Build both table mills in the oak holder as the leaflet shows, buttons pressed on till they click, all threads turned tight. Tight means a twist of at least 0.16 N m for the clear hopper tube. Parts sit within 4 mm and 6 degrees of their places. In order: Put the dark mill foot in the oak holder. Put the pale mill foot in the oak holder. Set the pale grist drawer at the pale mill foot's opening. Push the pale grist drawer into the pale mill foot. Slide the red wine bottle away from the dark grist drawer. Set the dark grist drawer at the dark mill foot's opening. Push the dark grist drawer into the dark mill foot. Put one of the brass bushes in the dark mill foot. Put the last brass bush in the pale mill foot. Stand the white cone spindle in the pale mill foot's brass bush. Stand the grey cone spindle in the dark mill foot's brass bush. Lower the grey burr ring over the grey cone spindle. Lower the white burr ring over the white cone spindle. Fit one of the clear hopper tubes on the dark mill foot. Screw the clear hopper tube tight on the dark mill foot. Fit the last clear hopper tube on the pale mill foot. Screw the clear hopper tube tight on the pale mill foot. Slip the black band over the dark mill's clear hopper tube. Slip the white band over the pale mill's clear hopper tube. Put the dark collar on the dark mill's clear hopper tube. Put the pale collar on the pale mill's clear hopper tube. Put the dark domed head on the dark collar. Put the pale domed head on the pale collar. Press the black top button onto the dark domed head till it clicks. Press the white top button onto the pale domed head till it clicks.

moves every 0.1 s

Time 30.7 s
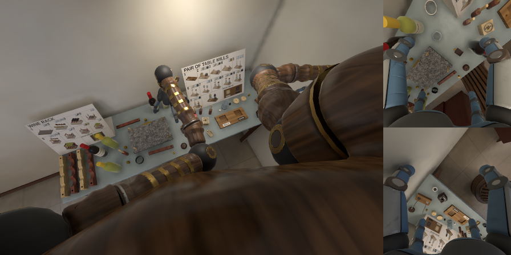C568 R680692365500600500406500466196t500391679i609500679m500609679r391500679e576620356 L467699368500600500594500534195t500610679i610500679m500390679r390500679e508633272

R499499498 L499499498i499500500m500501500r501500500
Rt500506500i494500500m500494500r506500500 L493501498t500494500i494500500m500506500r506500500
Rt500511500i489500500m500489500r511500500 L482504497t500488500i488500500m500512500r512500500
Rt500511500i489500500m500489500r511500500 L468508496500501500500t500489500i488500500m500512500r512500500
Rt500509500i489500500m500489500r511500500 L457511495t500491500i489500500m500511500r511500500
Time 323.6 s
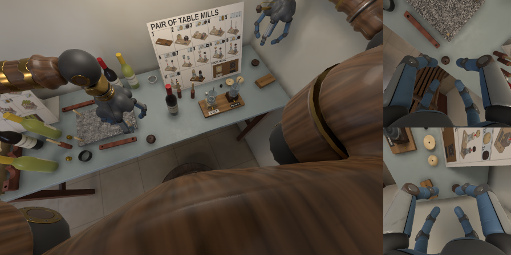C568 R600630433499600499557501582063t500459679i541500679m500541678r459500679e639567336 L434635315500600502470498595069t500545679i544500679m500456679r456499679e337555270

L445519481499486501500e475509435
L446520481499486500500e481509434
L447520480500486500500e487506435
L447520479500486501500
L447522478500485501500
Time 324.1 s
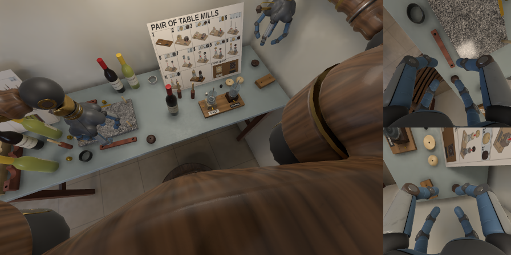C568 R600631433499600499557501582063t500459679i541500679m500541678r459500679e639567336 L402648304500600502444499583069t500545679i544500679m500456679r456499679e327560232

L448523478500484501500
L449523478500484501500
L450524478500484500500
R500499499 L450527478500483500500
L453528478500482501500
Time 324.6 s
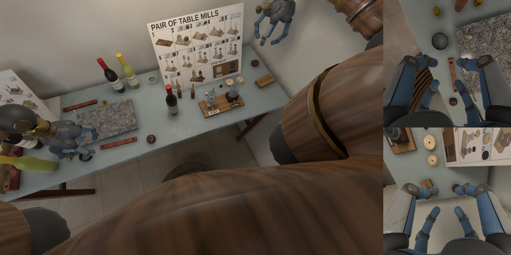C567 R600631433499600499557501582063t500459679i541500679m500541678r459500679e639567336 L374662292500600501421500561069t500545679i544500679m500456679r456499679e329566200

L462527482499482501500e507512475
L473525487499484501500e505513486
L485522492500489501500e503512492
L493517496500495501500e501510499
L498508499
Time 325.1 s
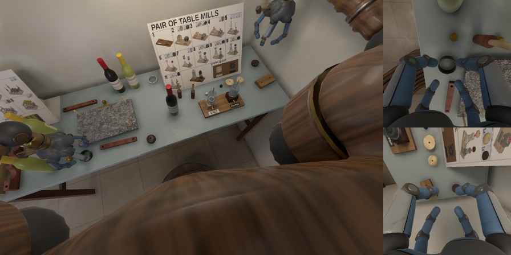C567 R600631433499600499557501582063t500459679i541500679m500541678r459500679e639567337 L361675286500600500408500540069t500545679i544500679m500456679r456499679e332572191

hold
L501500499
hold
hold
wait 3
L500500500
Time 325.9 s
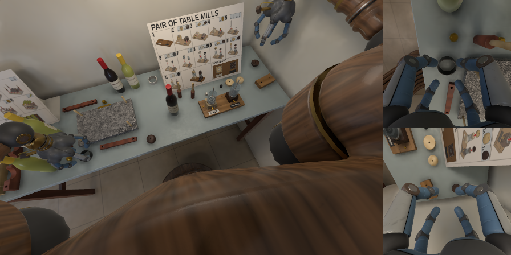C567 R600631433499600499557501582063t500459679i541500679m500541678r459500679e639567336 L361676286499600500409499540069t500545679i544500679m500456679r456499679e332573191

hold
hold
hold
L500509499501498500500
L499518498
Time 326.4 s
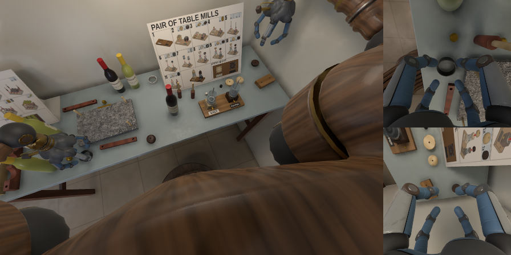C567 R600631433499600499557501582063t500459679i541500679m500541678r459500679e639567336 L361679286499600500408499539069t500545679i544500679m500456679r456499679e332574191

L499520498500499499500
L500516499
L500509499
hold
hold
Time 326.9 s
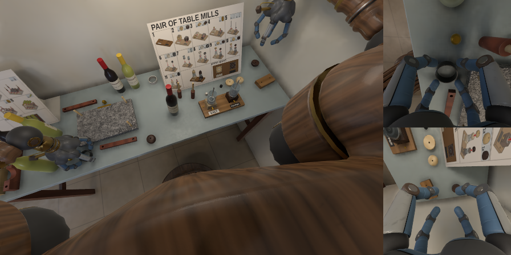C567 R600631433499600499557501582063t500459679i541500679m500541678r459500679e639567336 L360685286500600500408500539069t500545679i544500679m500456679r456499679e333579192

hold
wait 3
Lt500494499i496500500m500504500r505501500
hold
Lt500494500i496500500m500504500
Lt500496500i496500500m500504500r505500500
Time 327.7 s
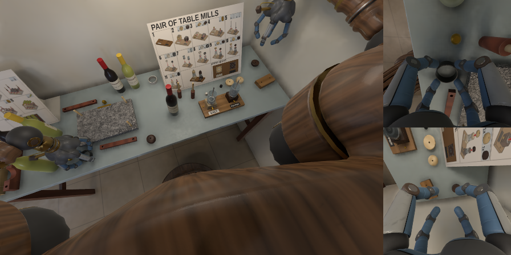C567 R600631433499600499557501582063t500459679i541500679m500541678r459500679e639567336 L360684286500600500408500539059t500538679i541500679m500460679r461500679e333579192

Lt500496500i496500500m500504500r505500500
Lt500495500i496500500m500504500r505500500
Lt500500501i495500500m499500500r505500500
Lt500499499i498500499m500502499r502500499
Lt500496497i494500497m500507497r507500497
Lt500492496i489500495m500512495r511500495
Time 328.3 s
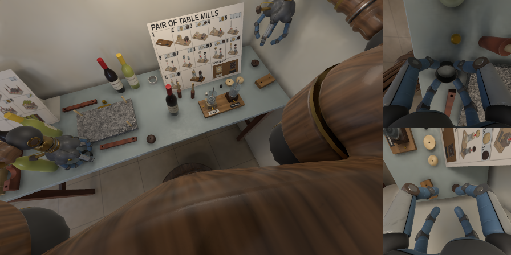C567 R600631433499600499557501582063t500459679i541500679m500541678r459500679e639567336 L360684286500600500408500539053t500536678i538500678m500463678r465500679e333579192

Lt500492497i488500496m500512496r512500495
hold
hold
L504490500
L509481502500499500500
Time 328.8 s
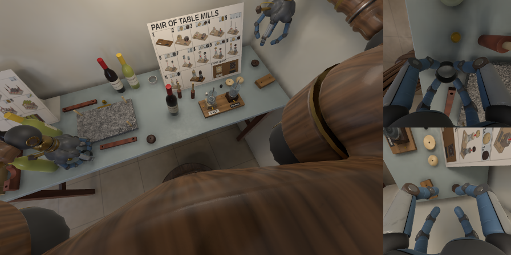C567 R600631433499600499557501582063t500459679i541500679m500541678r459500679e639567336 L362682287500600500408500538052t500535678i537500679m500463678r465500678e333578192

L519476506
L529476510
L538477514501499501500
L546480516
L549481517
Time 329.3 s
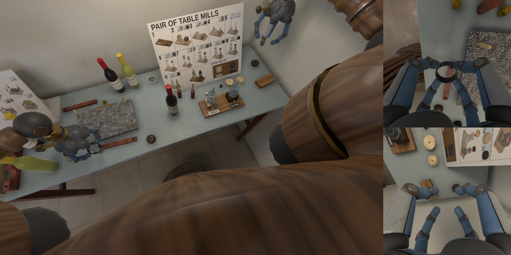C567 R600631433499600499557501582063t500459679i541500679m500541678r459500679e638567337 L381669294499600501407498537052t500535678i537500679m500463678r465500678e330577203

L549482517
L549483517
L550484517500499499500
L550484516
L550485516
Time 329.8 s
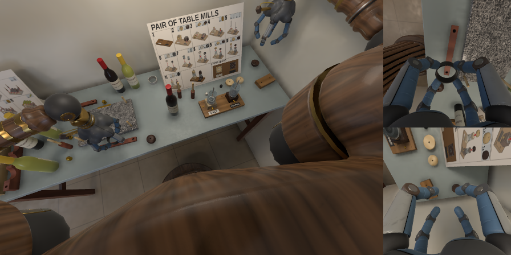C568 R600631433499600499557501582063t500459679i541500679m500541678r459500679e639567336 L409660304499600501407499536052t500535678i537500679m500463678r465500678e329582232

L550486517
L550486517
L550486517
L550486516e527502567
L550486516501499500500
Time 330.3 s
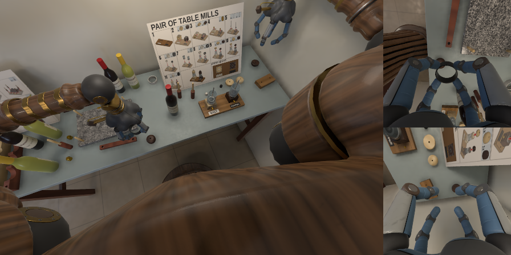C568 R600631433499600499557501582063t500459679i541500679m500541678r459500679e639567336 L436652313499600501407498536052t500535678i537500679m500463678r465500678e339586269

L550486516
L549486517
L550486517
L550487517
L550488517e545494546
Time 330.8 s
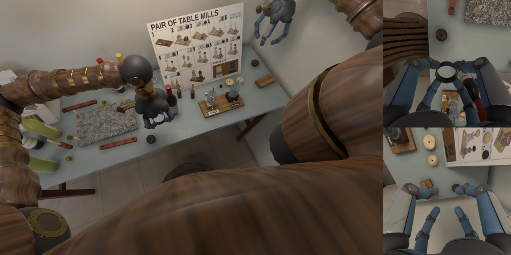C568 R600631433499600499557501582063t500459679i541500679m500541678r459500679e638567336 L464645323498600501406498535052t500535678i537500679m500463678r465500678e361585301

L549488518e544492541
L549488518e546493537
L549488519e547494533
L549489520e549494530
L548489521e547492526
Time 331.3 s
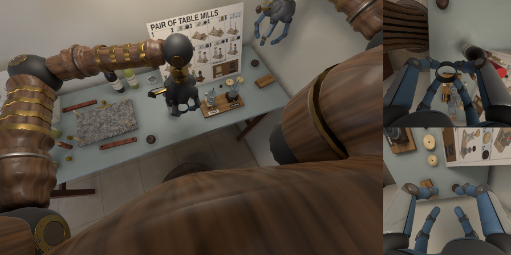C568 R600631433499600499557501582063t500459679i541500679m500541678r459500679e638567335 L492639334498600501406498535052t500535678i537500679m500463678r465500678e388581322

L548490522e546494522
L547491524e547493519
L547493525e548491517
L547493526
L546493526501501499500
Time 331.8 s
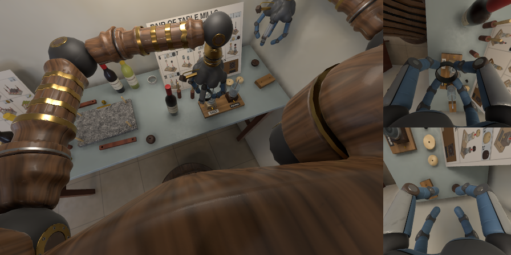C568 R599631433499600499557501582063t500459679i541500679m500541678r459500679e638567335 L518635348498600500406498535052t500535678i537500679m500463678r465500678e414576332

L545494527
L545495528501501499500e547491506
L545496528e550490504
L545496529501501499500e551491501
L545497529e553493498
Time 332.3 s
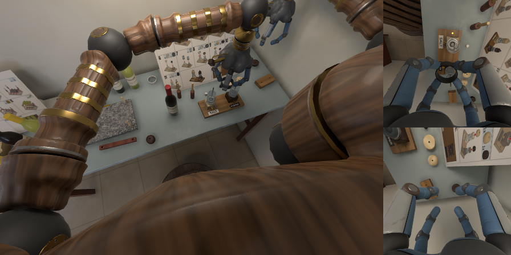C568 R599631432499600499557501582063t500459679i541500679m500541678r459500679e638567335 L544633364498600499407499537052t500535678i537500679m500463678r465500678e442571335

L543498529502501498500e554493496
L536499524e546494494
L526501519502501499500i488501495m501511496r511500496
L514509511
L504517505
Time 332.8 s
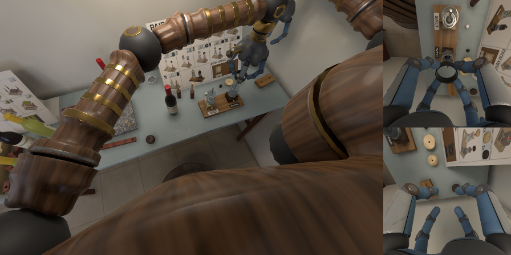C568 R599631432499600499557501582063t500459679i541500679m500541678r459500679e637567335 L560635374499600499408499538052t500535678i537500678m500463678r465500678e464569332

L498523501
L497523500
L499514499
hold
hold
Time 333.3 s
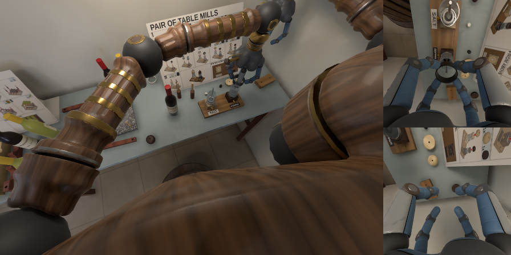C568 R599631432499600499557501582063t500459679i541500679m500541678r459500679e638567335 L560643375499600500408499538052t500535678i537500678m500463678r465500678e464574331

hold
hold
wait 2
Li488499495
L498498498
hold
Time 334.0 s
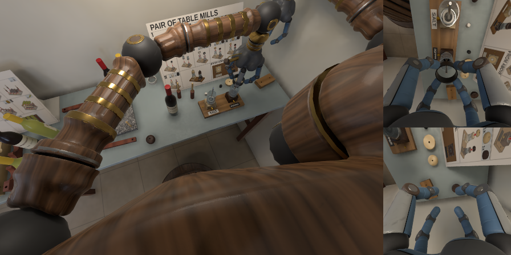C568 R599631432499600499557501582063t500459679i541500679m500541678r459500679e637567335 L559643375499600500408499538052t500535678i537500678m500463678r465500678e464574332

L499499498
hold
hold
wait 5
L499507498
L499516498e505506498
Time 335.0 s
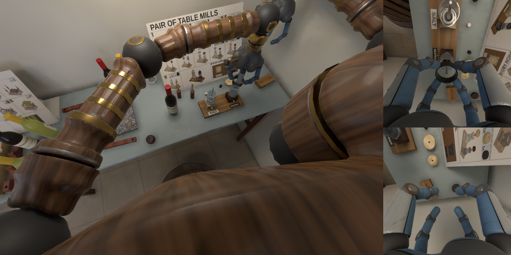C568 R599631432499600499557501582063t500459679i541500679m500541678r459500679e638567335 L560644375499600500408499538052t500535678i537500678m500463678r465500678e464575332

L499519498
L499515499
L499512498
L499508498
L499504498
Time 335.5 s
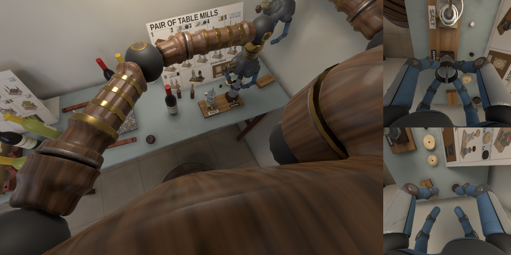C568 R599631432499600499557501582063t500459679i541500679m500541678r459500679e638567335 L559653375499600500408499538052t500535678i537500678m500463678r465500678e464579331

hold
hold
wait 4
L500510498
L500522498
L499530498
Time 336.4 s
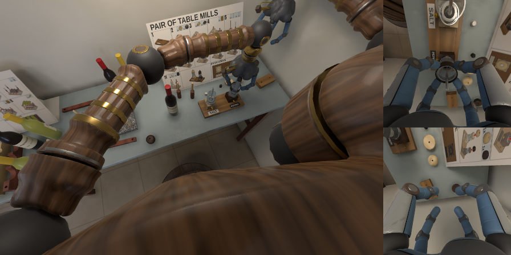C568 R599631432499600499557501582063t500459679i541500679m500541678r459500679e638567335 L560658375499600500408499538052t500535678i537500678m500463678r465500679e465582330

L499532498e507514495
L499527498
L499519498
L498509499
hold
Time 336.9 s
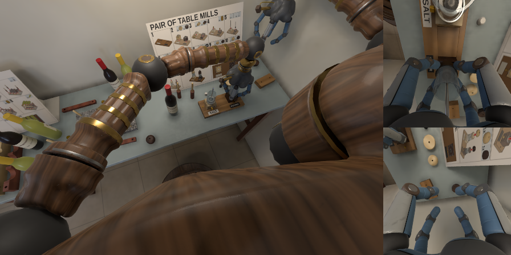C568 R599631432499600499557501582063t500459679i541500679m500541678r459500679e637567335 L559671374499600500408499538052t500535678i537500678m500463678r465500679e466587329

hold
hold
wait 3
L499500498t500497499i494500498m500506498r506500498
Lt500501500i499500500m500501500r501500500
Li501500500m500499500r499500500
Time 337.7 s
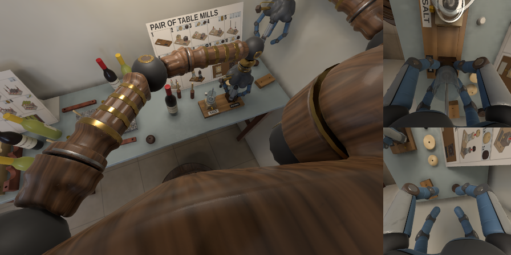C568 R599631432499600499557501582063t500459679i541500679m500541678r459500679e638567335 L559671375500600500408499538054t500536679i538500679m500463679r464501679e466587329

L499498498t500501500i502500500m500498500r498500500
L499491498t500502500i502500500m500498500r498500500
L500480499t500503500i503500500m500497500r497500500
L500466499t500506500i505500500m500494500r493500500
L499455498m500495500e501477504
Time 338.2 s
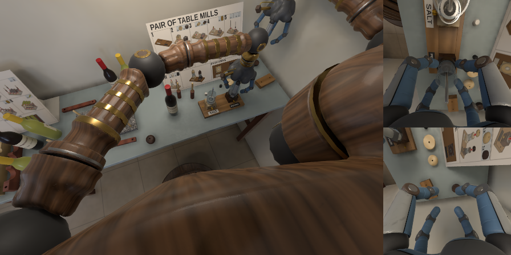C568 R599631432499600499557501582063t500459679i541500679m500541678r459500679e637567335 L560660374500600501408500538064t500541679i542500679m500458679r459501679e465584330

L499449498t500504500m500497500e501473504
L500449498e504474503
L499459499e504480501
L498470499499499500500
L494483499499495500500
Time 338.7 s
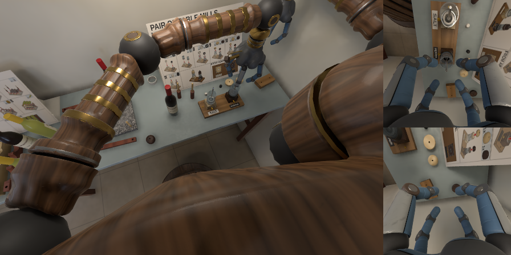C568 R599631433499600499557501582063t500459679i541500679m500541678r459500679e637567335 L559639375500600500407500537068t500544679i544500679m500456679r456501679e463572332

L488492499500491500500
L478495500500488499500
L468495501500487499500
L456495503500486499500e461503505
L449495503499486499500e455501504
